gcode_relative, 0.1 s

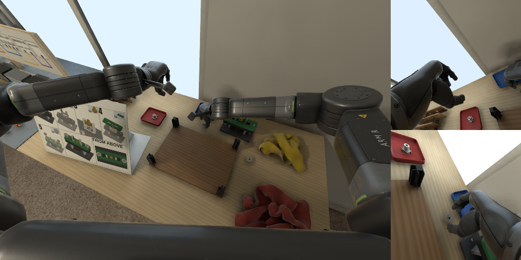R 513 -26 46, 0 0 -100, 95 32 0, 37, tips 15 21 125, 24 73 126, 7 73 126, -10 40 66, -22 39 59. L 515 131 252, 36 -6 -93, -91 21 -36, 26, tips 15 -18 125, 15 -75 126, 6 -43 74, -10 -40 66, -21 -39 60. Base. Head 2 55. Camera 69 4 625, 56 2 -83, 4 -100 0

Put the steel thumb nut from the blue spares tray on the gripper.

T1 G91 G1 X-0.1 Y0.2 Z-7.7 A0.0 B0.0 C0.0 S37.5
T2 G91 G1 X0.0 Y0.0 Z0.0 A0.0 B0.0 C0.0 S26.1
